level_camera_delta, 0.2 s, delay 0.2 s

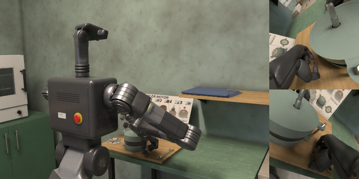R 64 573 1398, 0 100 0, 65 0 76, 14, tips 17 26 106, 17 68 107, 6 43 73, -10 40 65, -21 39 59. L 23 574 1608, 0 100 0, -96 0 29, 13, tips 17 -27 106, 17 -67 107, 6 -43 74, -10 -40 65, -21 -39 59. Base. Camera 595, 0 15 99, 100 2 0

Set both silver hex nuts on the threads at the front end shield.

R499508500500500500498t500501500i500497500m500500501r500500500l500500501 L500508500500500500501t500500501i500499501m500500500r500500501l500500501 B500500500
